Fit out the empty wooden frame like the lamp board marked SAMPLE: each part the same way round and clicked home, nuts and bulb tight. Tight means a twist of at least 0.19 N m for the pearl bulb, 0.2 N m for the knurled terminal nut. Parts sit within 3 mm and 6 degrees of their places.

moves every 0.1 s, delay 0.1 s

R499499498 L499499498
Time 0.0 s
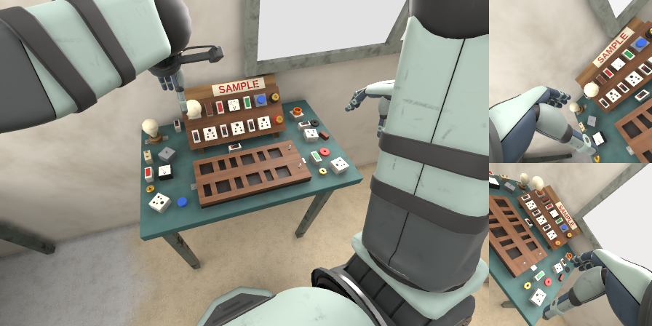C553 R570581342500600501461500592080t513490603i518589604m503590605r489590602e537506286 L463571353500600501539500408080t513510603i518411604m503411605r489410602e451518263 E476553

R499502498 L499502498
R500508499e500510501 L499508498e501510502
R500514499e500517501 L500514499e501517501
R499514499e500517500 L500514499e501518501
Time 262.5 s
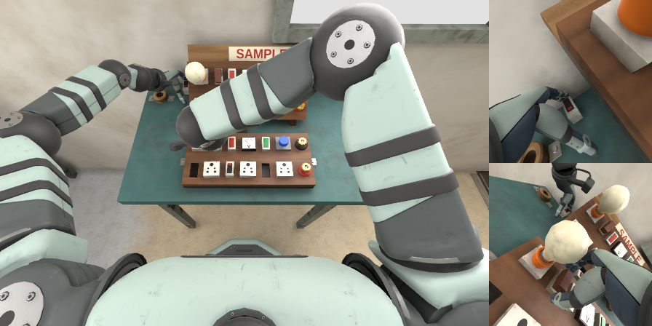C563 R480628332502600501500499600050t512508604i520571605m505571605r492534553e528536298 L448636392539592507501508400080t513511603i518404601m503407605r492466555e406575300 E500563

R505483499 Li501510503
R518482499500499500500r500500501 Lt500494501i500509502m500506501
R534486499500498500500 Lt500493500i500506500m500506500
R550489499500497500500 Lt500494500i500505500m500505500
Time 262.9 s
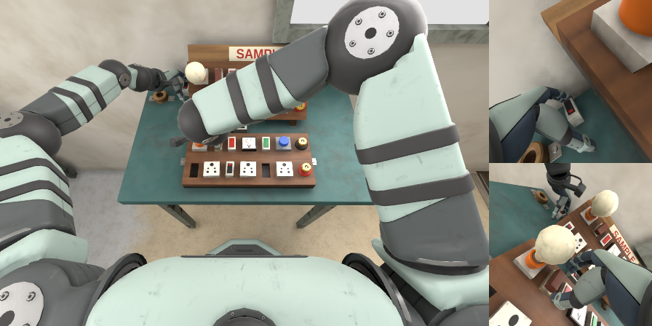C563 R484622332502600501500499600049t512508604i520570605m505570605r492534555e533532297 L449636392539592507501508400077t513505604i520416605m506416605r492466555e406575300 E500563

R560491499500497500500 L502498499499500500500t500495500i500504500m500505500
R564492498499497500500e567493498 Lt500494500i500505500m500505500
R565493498499497500500 L500497499498500500500t500494500i500505500m500505500
R565494498500496500500 Lt500495500i500504500m500505500
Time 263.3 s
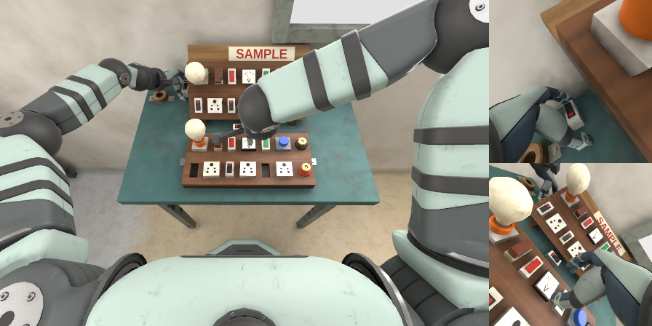C563 R510618332502600500495500600049t512508604i520570605m505570605r492534555e564526295 L449636392539592506501507400061t513497604i520424605m505423605r492466555e406575300 E500563

R565494498500496500500 L500498499498500500500t500495500i500505500m500505500
R566495498500497500500 L500498498t500495500i500505500m500505500
R565496498500497500500e575523464 L501497499498500500500t500495500i500505500m500505500
R565498498500496500500 L500498499t500495500i500505500m500505500
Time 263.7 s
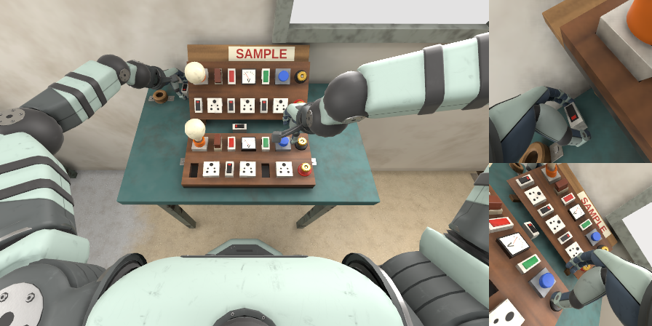C563 R534616331502600500490500599049t512508604i520570605m505570605r492534555e587528286 L448635392539592504501504400050t513492604i520429605m505428605r492466555e407574301 E500563

R564499498500496500500 L500498499498500500500t500496500i500505500m500505500
R557500498500497500500 Lt500496500i500505500m500505500
R545502499500498500500 Lt500501500i500505500m500505500
R530504499 L499499499t500495500i500502500m500502500
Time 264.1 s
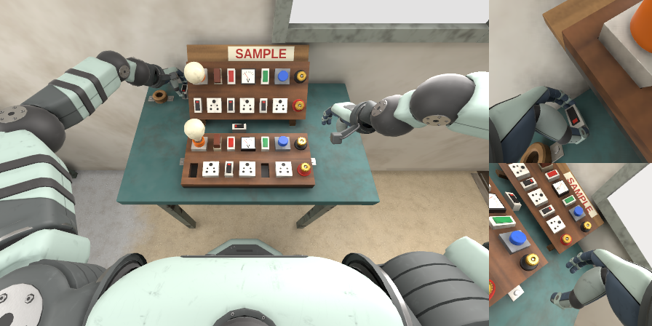C563 R562615331500600500484500599049t512508604i520570605m505570605r492534555e616545263 L448635392539592502501501400041t513488605i520434605m505434605r492466555e407574302 E500563

R516504499499499499500 Lt501485498i500505499m500505499r500500498
R506502500 Lt502475494i499508498m500508497
Lt502475494i499511498m500510497r500500498
Lt502475494i499513498m499513497r500500498
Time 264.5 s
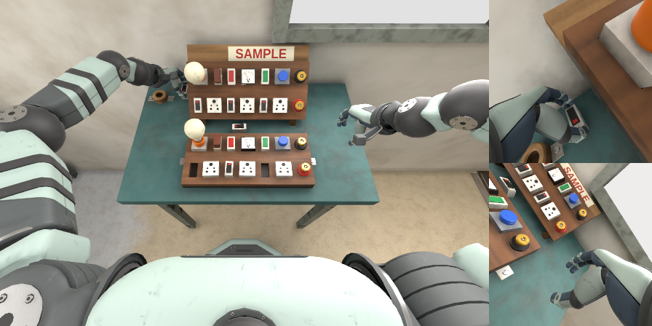C563 R569617331501600499483501599049t512508604i520570605m505570605r492534555e619548260 L448635392539592501501501400039t513486604i520435605m506434605r492466554e408574302 E500563

Li499514497m499514496r500500498
Li499514498r500500498
Lr500500498
hold
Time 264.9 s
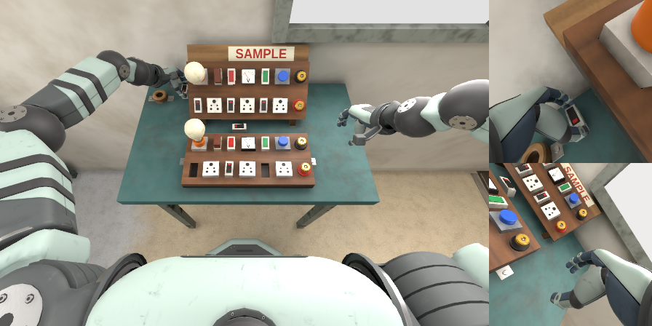C563 R569617331501600499483501599049t512508604i520570605m505570605r492534555e619548260 L448635392539592502501501400038t513486604i520435605m505435605r492466551e408574302 E500563

Lm500512497r500500498
hold
Lr500500498
hold
R499499499 L499500499
Lr500499499
hold
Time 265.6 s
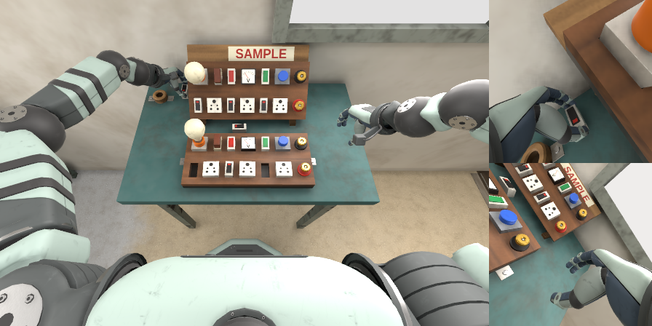C563 R569617331501600499483501599049t512508604i520570605m505570605r492534555e619548260 L448635392539592502501501400038t513486604i520435605m506435605r492466548e408574302 E500563

hold
hold
Lr499499499
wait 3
L496493493
L491487486500502500500
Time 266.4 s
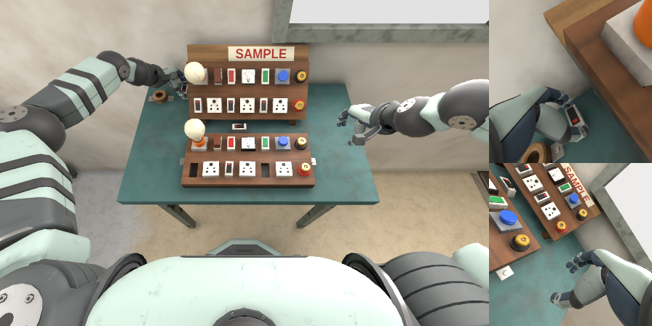C563 R569617331501600499483501599049t512508604i520570605m505570605r492534555e619548260 L447635392539592501501501400038t513486604i520435605m506435605r491464547e408574302 E500563

R499499498 L481484474500507500500
L474485462500515500500
L469485456500524500500
L469487457500532500500
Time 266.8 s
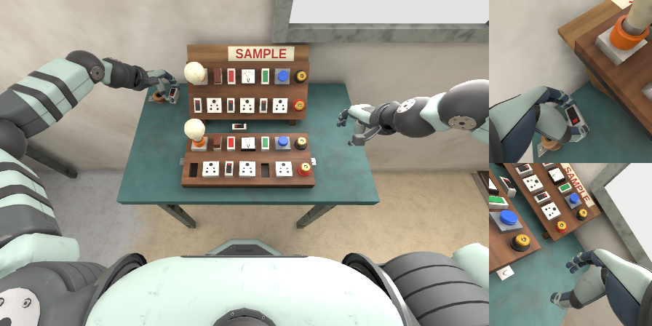C563 R569617331501600499483501599049t512508604i520570605m505570605r492534555e619548260 L439628380539592496485502401038t513486604i520435605m506435605r491464547e397570294 E500563

L473489462499536500500
L477491466499538500500
L481492470500538500500
L483493473500538499500
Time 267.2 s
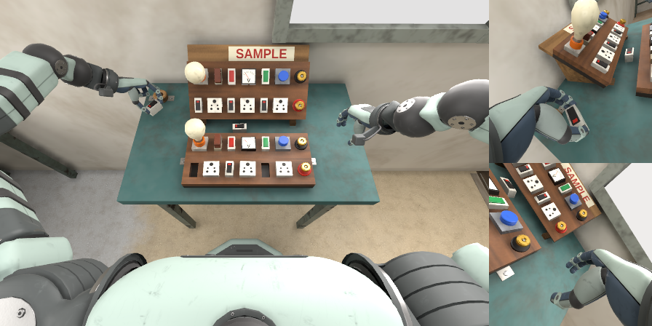C563 R569617331501600499483501599049t512508604i520570605m505570605r492534555e619548260 L426624362529592475432501426038t513486604i520435605m506435605r491464547e394562291 E500563

L485493476500538500500
L486493478500538500500
L487493479500538500500
L488493479500538501500e532498520
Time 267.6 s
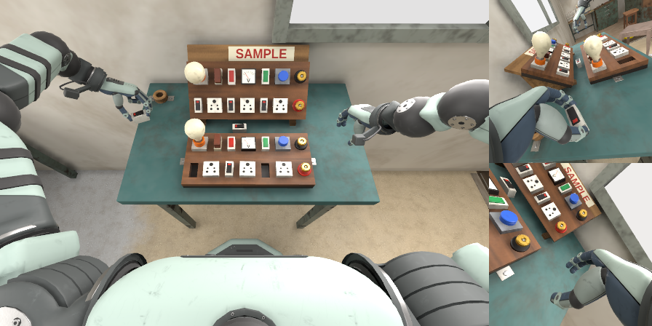C563 R569617331501600499483501599049t512508604i520570605m505570605r492534555e619548260 L419622352512592464404502473038t513486604i520435605m506435605r491464547e407557300 E500563

L488494478500538501500e528499516
L489495479500538500500e523497511
L490496480500538500500
L490497480499538500500
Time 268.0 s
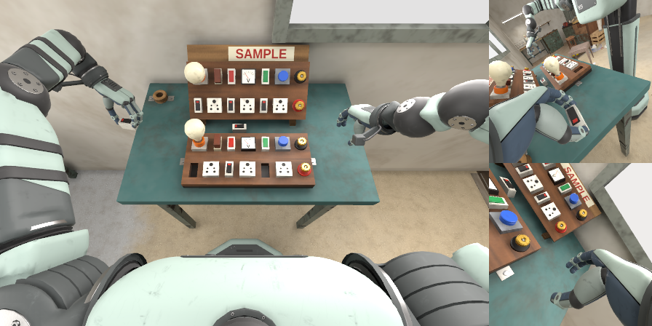C563 R569617331501600499483501599049t512508604i520570605m505570605r492534555e619548260 L414621344490593464404501529038t513486604i520435605m506435605r491464547e417554304 E500563

L490498480499537501500
L490498481500537501500
L491497482500537500500
L491498482500537500500
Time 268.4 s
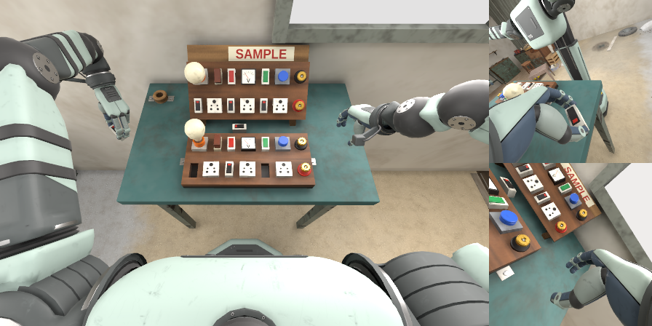C563 R569617331501600499483501599049t512508604i520570605m505570605r492534555e619548260 L409620338473592473430500571038t513486604i520435605m506435605r491464547e424548305 E500563

L491499482500537500500e538483501
L491500483500536500500e545489501
L492500485500530500500e547498502
L494500488500524500500e543507503
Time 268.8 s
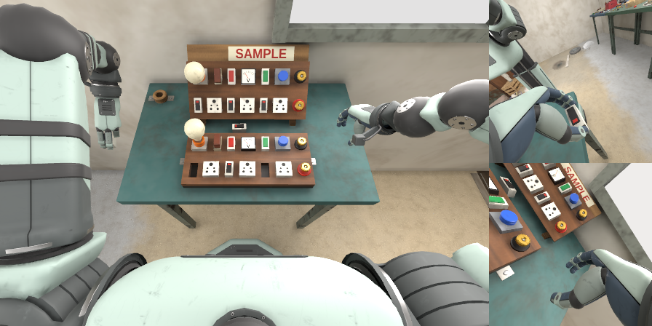C563 R569617331501600499483501599049t512508604i520570605m505570605r492534555e619548260 L405620332462592491476500597038t513486604i520435605m506435605r491464547e441539305 E500563

L496501492500516500500
L497502495500509500500
L497502497500504499500
hold
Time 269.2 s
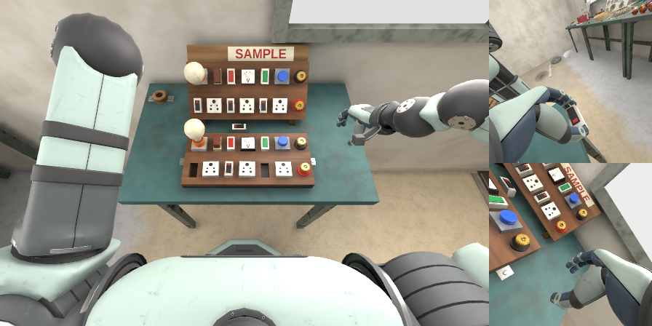C563 R568617331501600499483501599049t512508604i520570605m505570605r492534555e618548260 L404621329461592499498500600038t513486604i520435605m506435605r491464547e456542306 E500563

L499500499500500500500
hold
hold
B498494500
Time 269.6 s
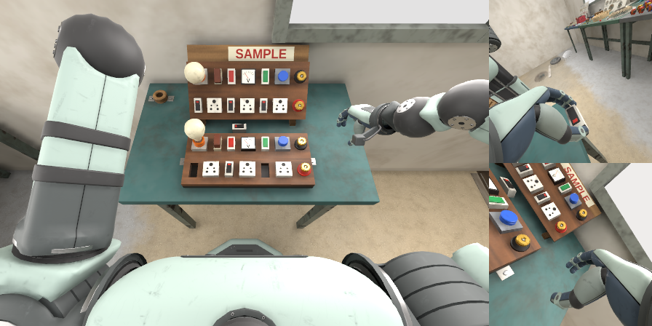C563 R568617331501600499483501599049t512508604i520570605m505570605r492534555e619548260 L404621329461592499498500600038t513486604i520435605m506435605r491464547e456542306 E500563

B496483500
B492470500
B490459500
B487450499
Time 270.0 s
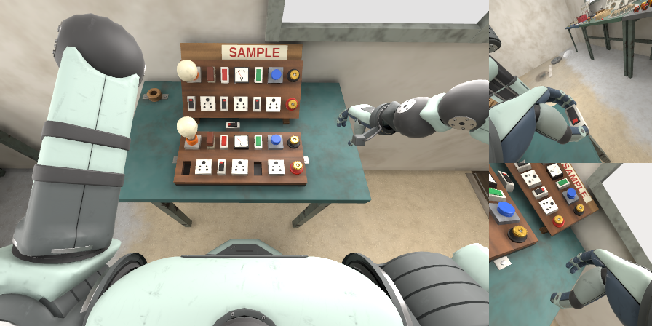C563 R569617330502600499483501599049t512508604i520570605m505570605r492534555e618548260 L405622329462592499498500600038t513486604i520435605m506435605r491464547e456542306 E500563

B486443499
B484440500
B485440500
B485442500
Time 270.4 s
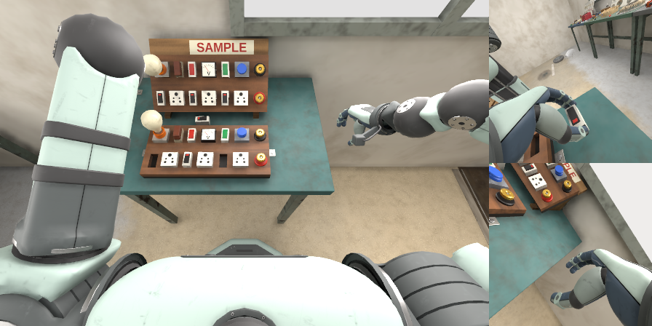C563 R568617331501600499483501599049t512508604i520570605m505570605r492534555e615548261 L404621329461592499498500600038t513486604i520435605m506435605r491464547e453542307 E500563

B486447500
L498500499 B488454500
B490462500
B493473500
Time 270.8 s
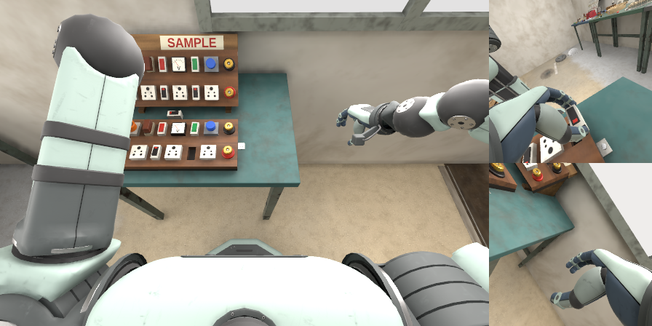C563 R568617331501600500483501599049t512508604i520570605m505570605r492534555e615548261 L403621329461592499498500600038t513486604i520435605m506435605r491464547e453542307 E500563

B496486500
hold
hold
hold
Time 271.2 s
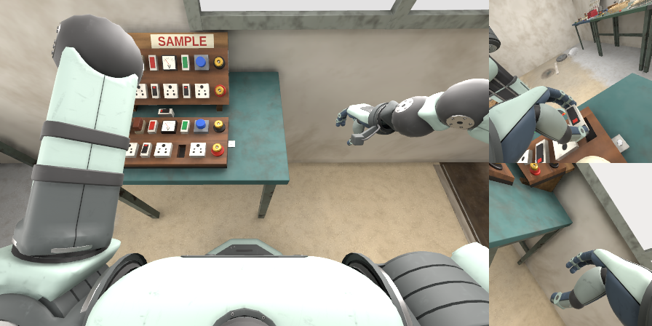C563 R568617331501600499483501599049t512508604i520570605m505570605r492534555e618547261 L403621329461592499498500600038t513486604i520435605m506435605r491464547e455542306 E500563

hold
hold
hold
hold
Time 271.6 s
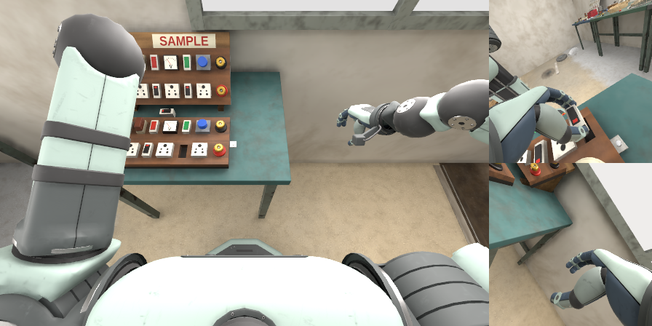C563 R568617331501600499483501599049t512508604i520570605m505570605r492534555e618548260 L404621329461592499498500600038t513486604i520435605m506435605r491464547e456542306 E500563

hold
hold
hold
hold
hold
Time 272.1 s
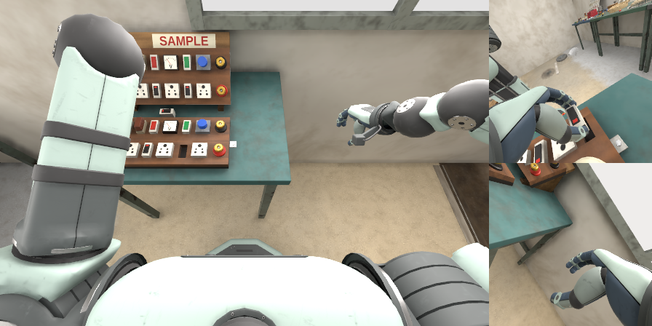C563 R569617331501600499483501599049t512508604i520570605m505570605r492534555e619548260 L404621329461592499498500600038t513486604i520435605m506435605r491464547e456542306 E500563

hold
L498512500500500499500
L497524501499501499500
L497521500
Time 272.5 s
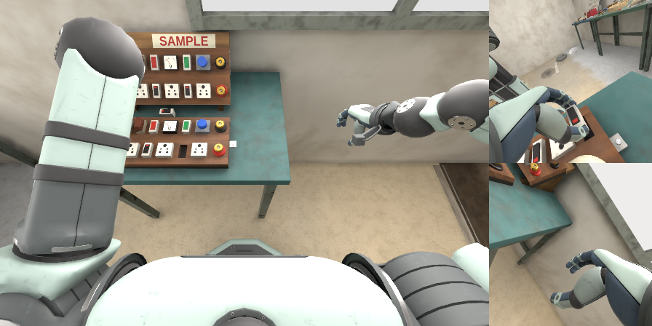C563 R568617331501600499483501599049t512508604i520570605m505570605r492534555e618548260 L403624329462592499498501600038t513486604i520435605m506435605r491464547e455543307 E500563

L499510500500500499500
L500503499
L500502498
hold
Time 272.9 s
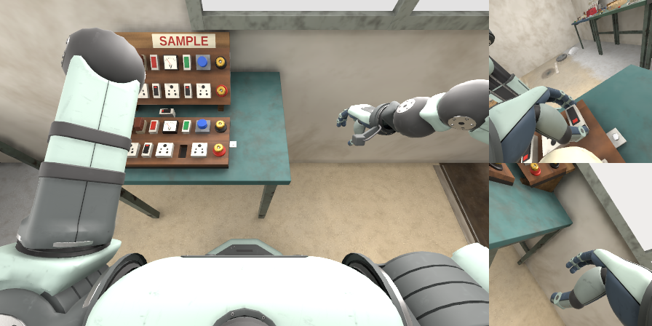C563 R568617331501600499483501599049t512508604i520570605m505570605r492534555e619548260 L403629330463593498498501600038t513486604i520435605m506435605r491464547e454547308 E500563

hold
hold
hold
L499503499t502472492i498515497m499514496
L499506499499500500500t503469490i498517496m499515495
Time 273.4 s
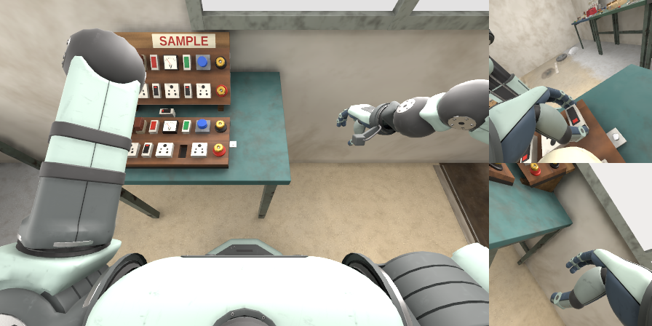C563 R568617331501600499483501599049t512508604i520570605m505570605r492534555e619548260 L403629330463593498498501600038t513486604i520435605m506435605r491464547e454547308 E500563

L500508499
L500509499m500515496
Lt501469490
hold
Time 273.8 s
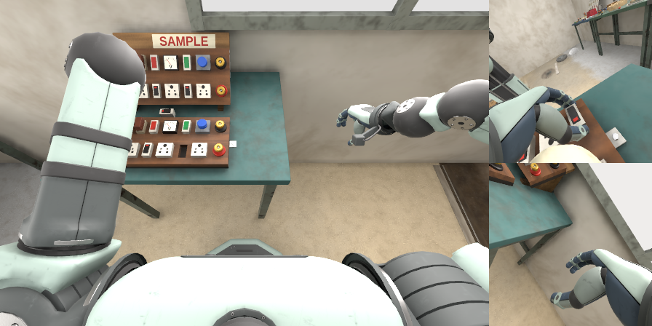C563 R568617331501600500483501599049t512508604i520570605m505570605r492534555e618548261 L403631330462592498498502600038t515486604i520435605m506435605r491464547e453549309 E500563

L500507499
hold
hold
L500508499t501462485i497521494m498519494
L500509499t501460484i497522494m498520494
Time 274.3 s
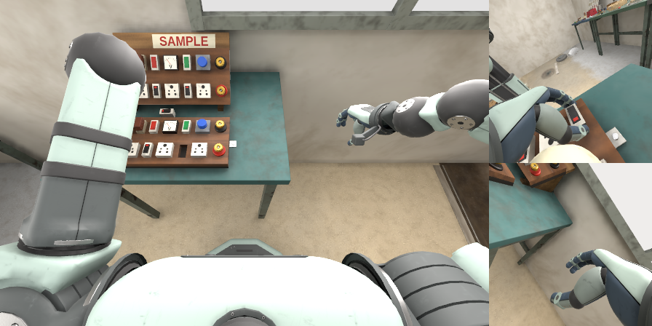C563 R568617331501600499483501599049t512508604i520570605m505570605r492534555e618548261 L403631330462592498498502600038t515485604i520435605m506435605r491464547e453549309 E500563

L501511499
L500511499t503460483m499520493
L500510499
L500509499
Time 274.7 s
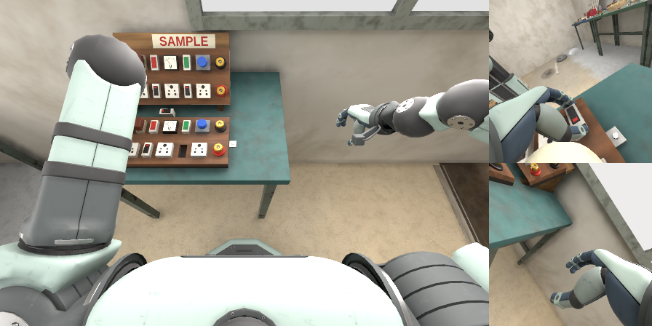C563 R568617331501600500483501599049t512508604i520570605m505570605r492534555e618548261 L403631330462592497498502600037t514485604i519435605m506435604r491464547e452550310 E500563

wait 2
L500504499t501478495i499511498m499511498
L499499499500500500500t500501500i500501500m500501500
L499498499i500499500m500499500
hold
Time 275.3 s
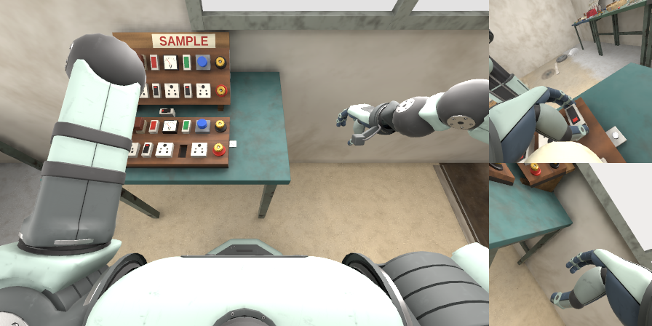C563 R568617331501600499483501599049t512508604i520570605m505570605r492534555e619548260 L403631330462592497498503600040t514487604i519434605m505434605r491464547e454549309 E500563

L500498499t501500500i500499500
L499498499501500499500m500500499
L499496499501500496500t500504500i500496500m500496500
L499495498501501492500t499506500i500494500m500493500r500501504
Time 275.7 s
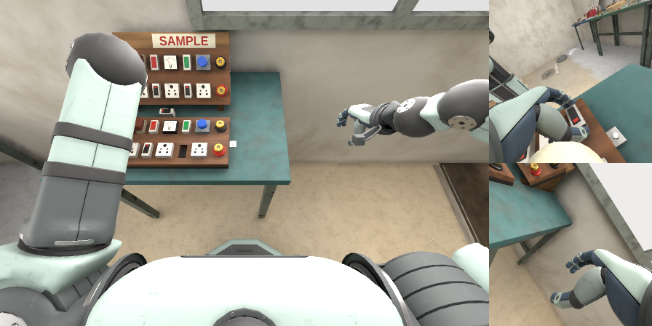C563 R568617331501600499483501599049t512508604i520570605m505570605r492534555e619548260 L403630330463593498498502600043t515488604i520432605m505432605r491464547e453548308 E500563

L498494498501501489500t499504500i500495500r501503505
L498495499501501489500t499501500i500499500m500498500r501502506e480497500
L498495499501501489500i500502500m500501500r500501505e480499500
L498495499501501489500t499499500m500503500r500500504e480497499
